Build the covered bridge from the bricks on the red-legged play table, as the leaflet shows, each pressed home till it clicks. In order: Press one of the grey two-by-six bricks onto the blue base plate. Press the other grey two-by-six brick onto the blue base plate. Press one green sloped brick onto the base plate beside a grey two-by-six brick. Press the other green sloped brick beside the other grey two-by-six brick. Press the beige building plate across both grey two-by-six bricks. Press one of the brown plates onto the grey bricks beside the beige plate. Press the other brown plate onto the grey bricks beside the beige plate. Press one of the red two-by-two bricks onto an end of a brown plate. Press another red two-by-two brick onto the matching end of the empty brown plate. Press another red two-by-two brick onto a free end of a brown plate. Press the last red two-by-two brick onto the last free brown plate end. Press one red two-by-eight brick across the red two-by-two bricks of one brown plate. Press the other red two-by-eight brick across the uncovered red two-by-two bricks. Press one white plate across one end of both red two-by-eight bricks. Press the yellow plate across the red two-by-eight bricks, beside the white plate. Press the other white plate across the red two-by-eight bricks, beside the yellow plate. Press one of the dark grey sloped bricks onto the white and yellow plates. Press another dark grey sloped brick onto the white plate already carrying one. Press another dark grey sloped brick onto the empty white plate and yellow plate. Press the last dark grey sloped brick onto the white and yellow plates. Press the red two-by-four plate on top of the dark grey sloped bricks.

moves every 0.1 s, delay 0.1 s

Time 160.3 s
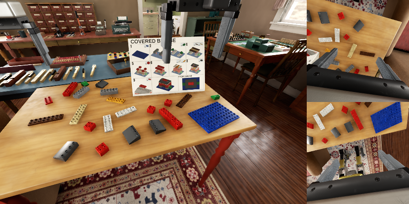C538 R522523317500600500596499527110e586480287 L417531327500600500404500473110e402490258

hold
B495500506
B483500521
B468499539
R499499497 L499498497 B457498552
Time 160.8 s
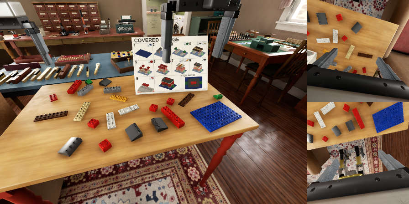C539 R522523317500600500596500527110e586480286 L417531327500600500404500473110e402490261

R499499498 L499499497 B453498557
B457498552
B468498540
L501500502 B483499521
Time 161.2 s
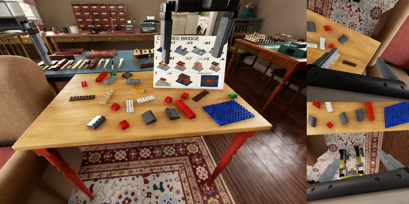C538 R521523317501600501596499527110e586480287 L416531327500600501404500473110e402490258

B502500512
R501501502 L501502503 B519500519
L499502502 B535501537
R499501502 B546502553
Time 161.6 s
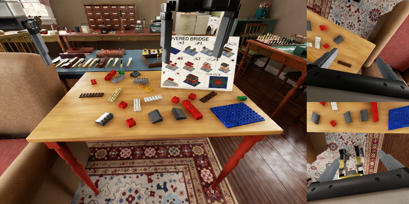C538 R522523317500600501596500527110e585480287 L417531327500600500404500473110e401490258

B552503563
L498501500 B553503565
R499500500 B549503560
B540502548
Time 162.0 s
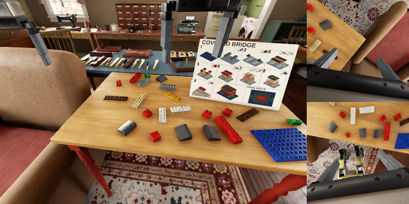C538 R521523317501600500596499527110e588480282 L416531327500600500404500473110e403490257

L501499500 B526501532
R502499498 B511501513
L503498499 B506501494
R502499498 L502499499 B512500477
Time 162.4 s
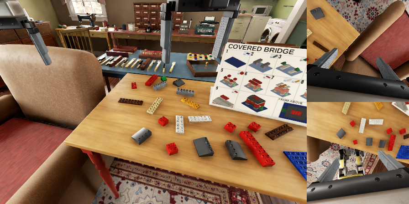C538 R522523317501600500596499527110e586480287 L416531327500600500404500473110e402490258

L501501502 B523499462
L501502503 B533498450
R501501501 B540498439
R501500500 L501500501 B545497432
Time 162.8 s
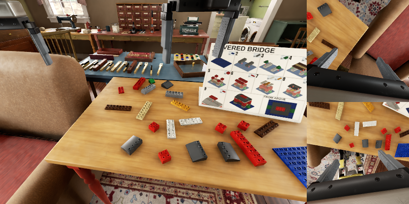C538 R522523317500600501596499527110e586480287 L417531327500600500404500473110e402490258

B548497428
B548497427
B546497430
B541497436
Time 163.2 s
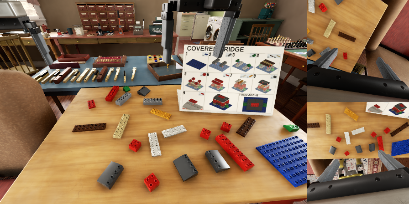C538 R522523317500600500596499527110e585480286 L417531328500600500404500473110e402490253

B535498446
B527499458
B518500473
B507500488
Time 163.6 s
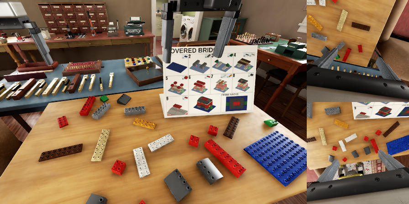C538 R522523317500600500596500527110e586480286 L417531327500600500404500473110e402490258

R499499499 L499499498
hold
hold
R500501501
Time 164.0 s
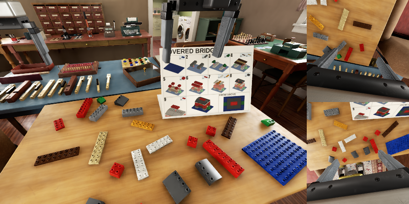C538 R522523317501600500596499527110e586480287 L417531327500600500404500473110e402490258

hold
hold
hold
B504500496
B510500491
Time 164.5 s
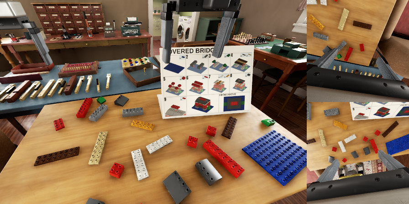C538 R522523317501600500596499527110e586480287 L417531327500600500404500473110e402490258

B511500490
hold
hold
hold
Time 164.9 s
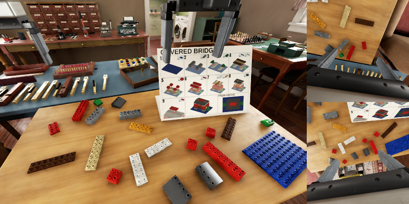C538 R522523317500600500596499527110e586480286 L417531327500600500404500473110e402490258

hold
hold
hold
R494508504500505500460 L503504499500494500460
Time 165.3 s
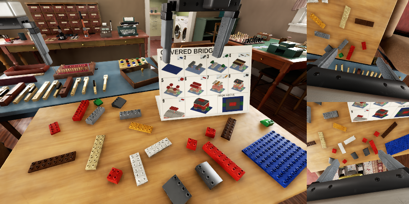C538 R522523317500600500596499527110e586480287 L417531327500600500404500473110e402490258

R488516509500511500460 L505508499500487500460
R483523514500516500460 L506511498500483500460
R480526516500518500468 L507511498500482500466
R479528516500520500500e478499511 L507512497500482500500
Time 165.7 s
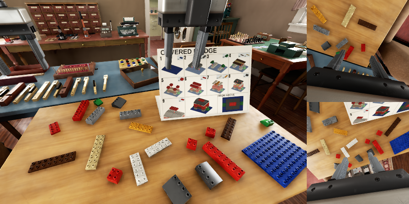C538 R516530321501600500600499510042e582480289 L419534327500600500411500455070e401490258

R479529516500520500500e477499510 L507512498500482500500
R479528516500520500500 L507511498500482500500
R479528517500520500500e478508516 L508511498500482500500
R479529517501519501500e480513519 L508511498500482500500
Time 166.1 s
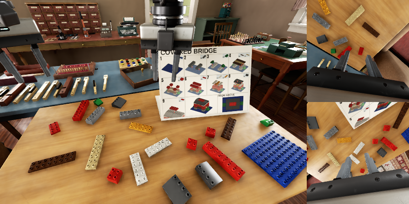C538 R506544329501600500597499476038e569481297 L423540326500600500428500430046e401490257

R479529516501519501500 L507511498500482500500
R479528516500520500500 L507511498500482500500
R479528516500520500500e477517517 L507512497500482499500e502496499
R479528517500519500500e479519517 L507511498500482499500e502496499
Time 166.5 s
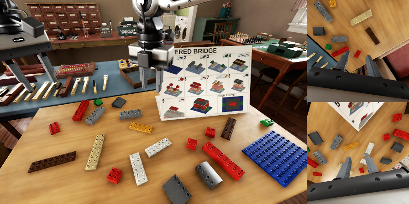C538 R497556336501600500586499449038e560487304 L426545325500600500449500414046e402489257

R480528517500519501500e476516513 L508511498500482500500e499501501
R479528516501520500500e475516511 L507512498500482500500e497506502
R479528516501520500500e477523513 L507512498500482500500e498505502
R479528516500519500500 L507511498500482500500
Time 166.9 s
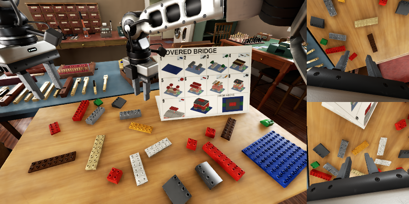C538 R489567342501600500571499429038e552493308 L428549324500600500471500404046e401490257

R480529516500519501500 L508511498500482500500
R479529516501520501500 L507511498500482500500e500502502
R480529516501520500500e476529508 L507511498500482500500e497506502
R481530515500519500500 L507511498500482500500
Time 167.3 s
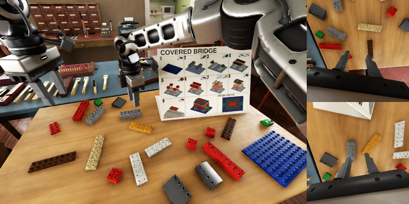C538 R480579350500600500547500412038e541503313 L431554323500600500497500400046e401491258

R484531513500519500500 L507511498500482500500
R488526510501515500500 L507510497500484500500
R493520506501511500500 L506509498500486500500
R498511503500506501500 L504505499500492500500
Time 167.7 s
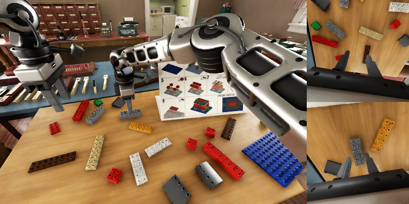C538 R474591354501600500524500403038e531515314 L434559322500600500522500403046e401492259

L501502500500497500500
R500499500
hold
L500500500
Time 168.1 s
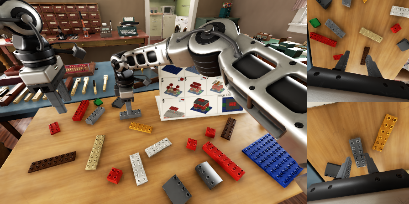C538 R474593355500600500520500402038e530517314 L435560322500600500527500404046e402492259

hold
R501502500
R502507499
R503510499
R502509499
R500506500
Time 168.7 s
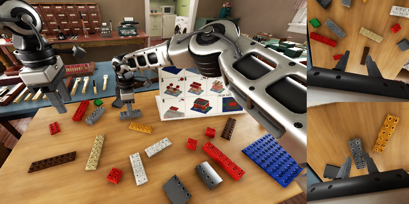C538 R475595355500600500521500402038e531518315 L435560322500600500527500404046e402492259

hold
hold
R500500499
hold
